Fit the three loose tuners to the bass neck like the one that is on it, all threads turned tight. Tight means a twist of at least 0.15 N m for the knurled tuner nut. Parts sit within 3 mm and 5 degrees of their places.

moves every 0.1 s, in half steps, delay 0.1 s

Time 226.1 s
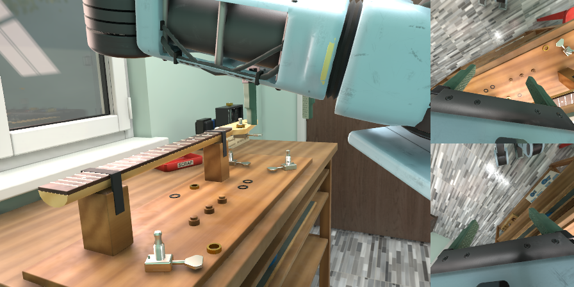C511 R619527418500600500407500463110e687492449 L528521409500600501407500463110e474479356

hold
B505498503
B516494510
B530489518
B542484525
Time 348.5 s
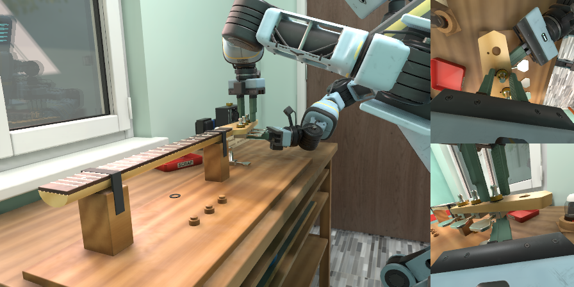C511 R522545522402489486486500599000e623521583 L524535522500600501578501438032e519472445

hold
hold
L502500499500522500468
L502500499500546500500
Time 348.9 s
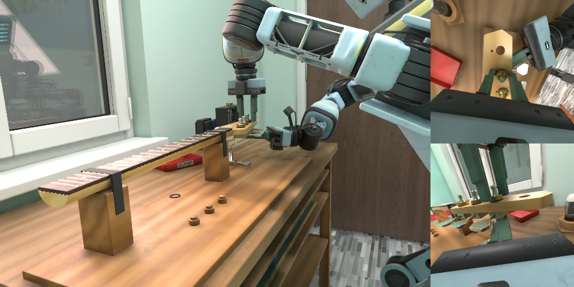C511 R522545522402489486486500599000e624521583 L524535522500600501583500445032e519472445

L500500500500570500500e496508497
L502498499500590500500
L502498499500598500500
L500498500500600500500e495514498
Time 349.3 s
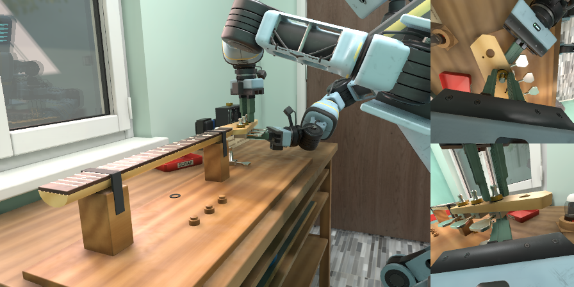C511 R522545522402489486486500599000e624521583 L524535522500600501546500411023e518474445

L500498500503600501500
L500500500503602501500
L500500500500600500500e496514500
L500500500500600500500
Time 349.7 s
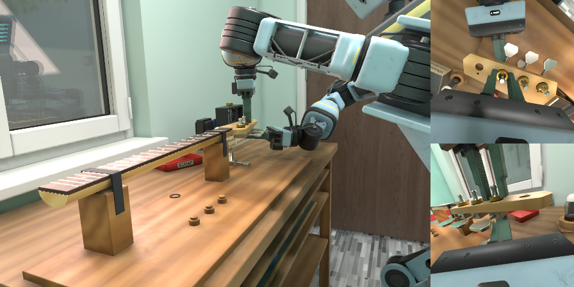C511 R522545522402489486486500599000e624521583 L524535522500600501472501404023e517478445

L500500500503600501500
L501500502503600501500e497508499
L501500502502600499500
L501500502502602499500
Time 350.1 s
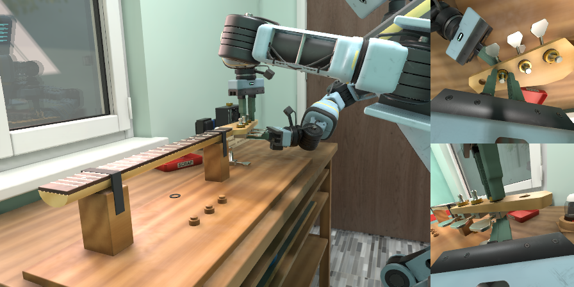C511 R522545522402489486486500599000e624521583 L524535522500600501414501450023e516481445

L501500502503602501500e496512502
L501500502503600501500
L503500501500600500500
L502500499500602500500e499508503
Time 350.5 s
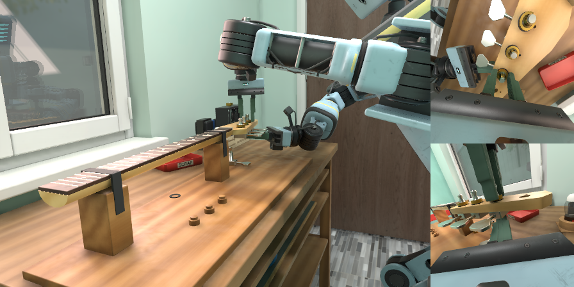C511 R522545522402489486486500599000e623521583 L524535522500600501403500523023e515484445

L502500499501602502500
L500500500501604502500
L500500500500602500500e499510503
L500500500500600500500
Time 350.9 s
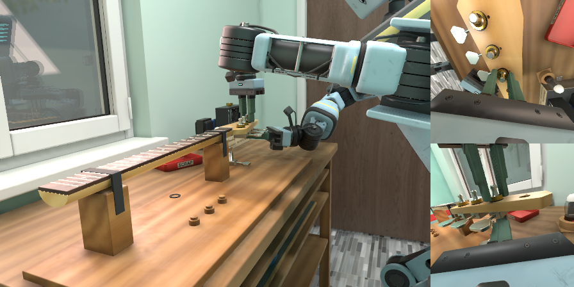C511 R522545522402489486486500599000e624521583 L524535522501600501446500584023e515486446

L500500500503604501500
L503500501503596501500e499502498
L503500501501560502500
hold
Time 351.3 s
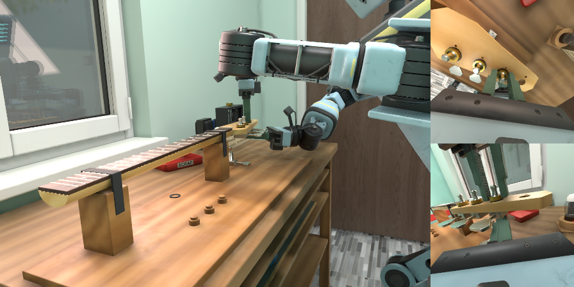C511 R522545522402489486486500599000e624521583 L524535522501600501516499599023e514488445

hold
hold
L501500502502514499500
L501500502502532499500
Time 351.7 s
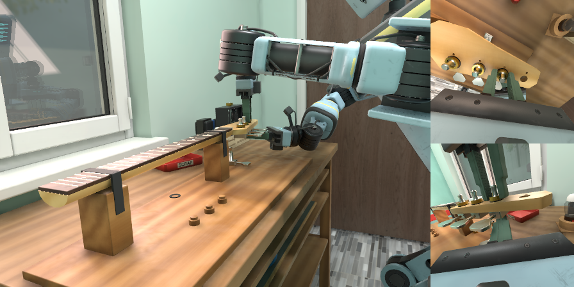C511 R522545522402489486486500599000e624521583 L524535522500600501526499597023e515487446

L501500502500548500500
L503500501500556500500
L503500501502538499500
L503498501503516501500
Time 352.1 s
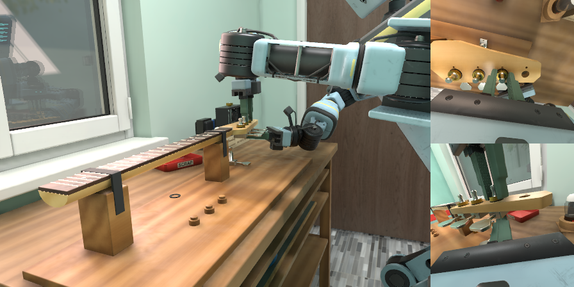C511 R522545522402489486486500599000e624521583 L524535522501600500555500584023e515489446

hold
L503498501500502500500
hold
hold
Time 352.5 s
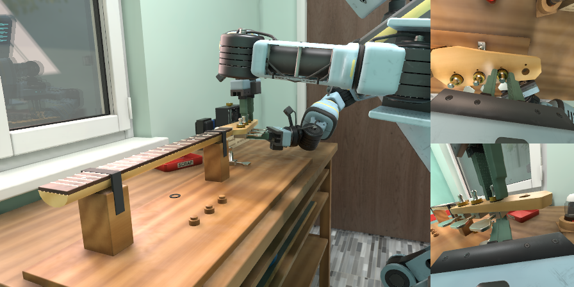C511 R522545522402489486486500599000e624521583 L524535522500600501560499580023e514489446

R500504500 L503498501500500500517
R502514499
R502516499
R502514499
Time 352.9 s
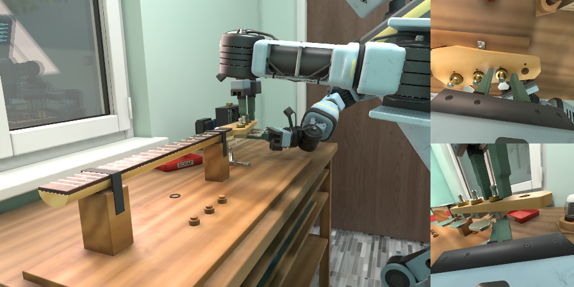C511 R522546522402487486486500599000e624522582 L524535522501600501560499580040e515489446

hold
hold
hold
hold
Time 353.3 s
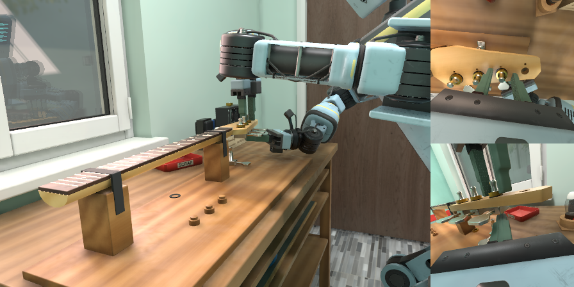C511 R522547522402487486486500599000e624523582 L524535522501600501560499580040e515489446

R500502500
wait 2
R512500501 L500490500500500500506
R527500504 L502476499501500502500
R554500508 L514454493505500509500e502468490
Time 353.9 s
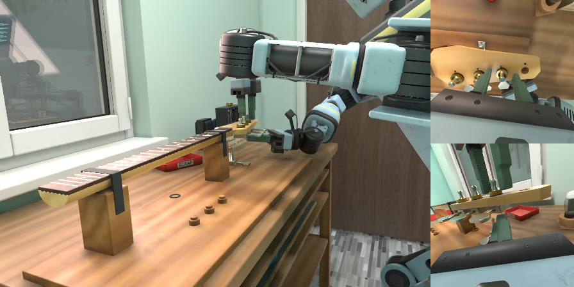C511 R524548522402487486486500599000e624523582 L524533522500600501560499580046e515489446

R576498513 L528440484508498516500e501456479
R585496522 L542454467515496524500e495456464
R580494529500500500500 L548482453519494533500
R575488540e584476529 L546512441521494536500
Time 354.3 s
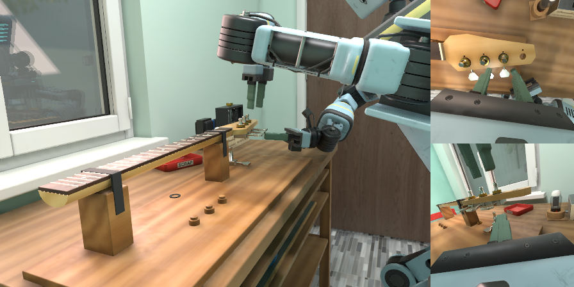C511 R540547526402488486486500599000e636523588 L531524517485598509558501581046e514481441

R572486553e594470526 L541540432520494535500
R562484556e593470520 L540556425521494536500
R542488539 L541560423525494539500
R523494522 L530566431525494541500
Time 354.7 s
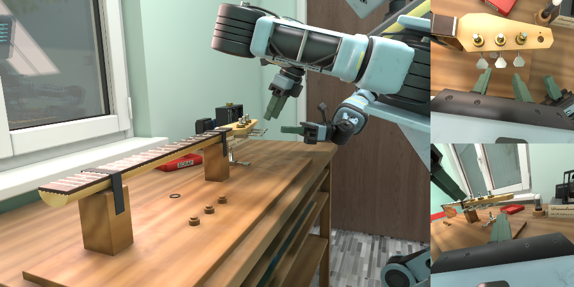C511 R555544537402488486486500599000e656517593 L540533502457587524554503584046e512478433

L505574453525494541500
L479574486527494540500e514524558
R498500501 L455572514526496538500e516528557
L445568528524498535500e515542551
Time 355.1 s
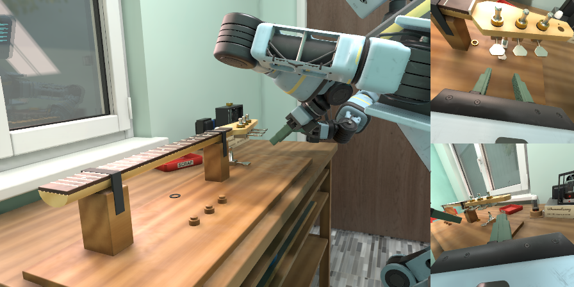C511 R557544538402488486486500599000e661516593 L539549494432563537549501587046e513482440

L454552524518498527500
L470532515511498517500
L487514509506498508500
hold
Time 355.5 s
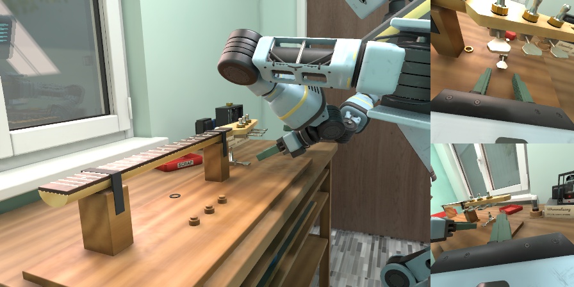C511 R557544539402488486486500599000e661516593 L531559499422546543547499588046e515490448

L500500500
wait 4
L498500501
hold
hold
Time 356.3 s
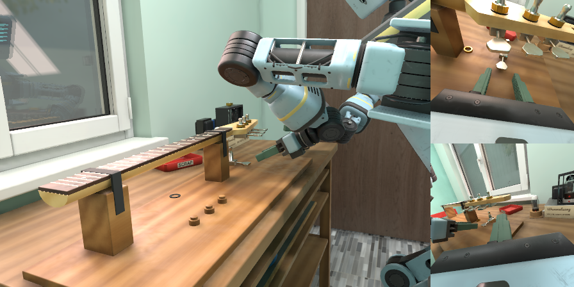C511 R557544539402488486486500599000e661516593 L530559499422545543547499588046e516491449

L498500501499500498493
L493504504497496495500
L484506508495492489500
L466512517489484479500
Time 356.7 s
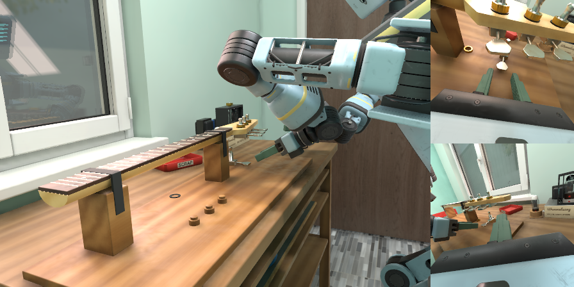C511 R557544539402487486486500599000e661516593 L529559500422548540545499589039e515491448

L454518524487478471500
L459522521491482478500
L471522513495492489500
L483516506497498495500
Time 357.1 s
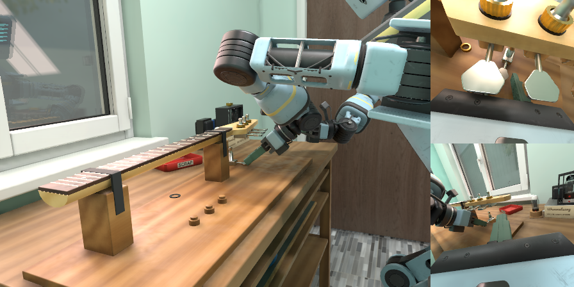C511 R557544539402488486486500599000e661516593 L521563504427563526533499594039e513491443

L490510503
L496504502
hold
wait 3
L500500500500500500461
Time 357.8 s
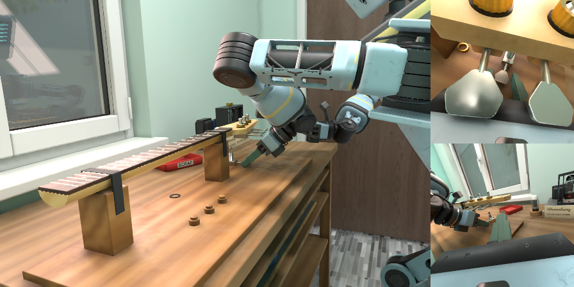C511 R557544539402488486486500599000e661516593 L519565505428565526533499594039e512492442

hold
hold
hold
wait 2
L506496499
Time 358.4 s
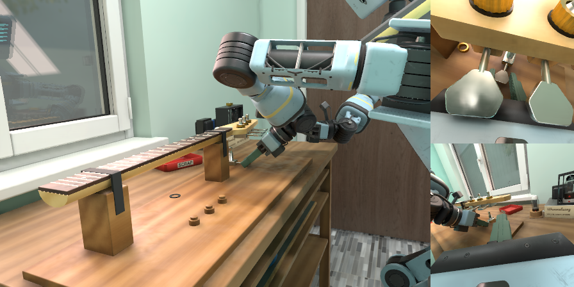C511 R557544539402488486486500599000e661516593 L519565505428565525533499594031e512492442

L519492497
L553490493
L586492488e523506549
L603496486e534508566
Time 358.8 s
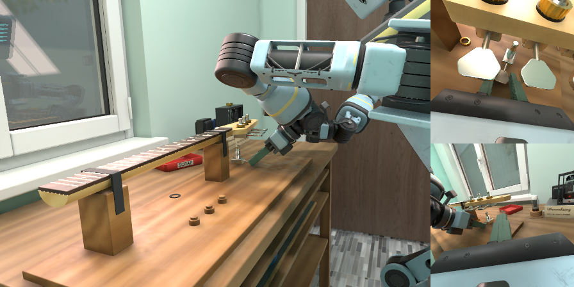C511 R557544539402488486486500599000e661516593 L527563503428565526533499594031e513492445

L607500486e551496582
L594504486e563474584
L577506488e562468574
L544508493e542478543
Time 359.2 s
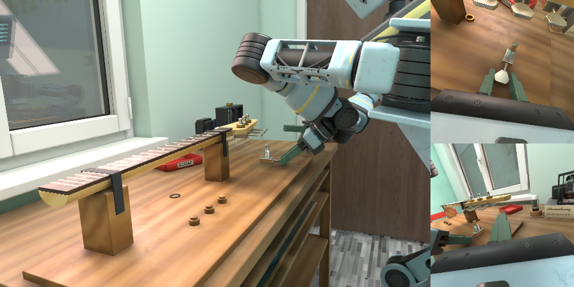C511 R557544539402487486486500599000e661516593 L549564500428564526533499594031e524491461

L516508496e524486521
Le507494505
hold
hold
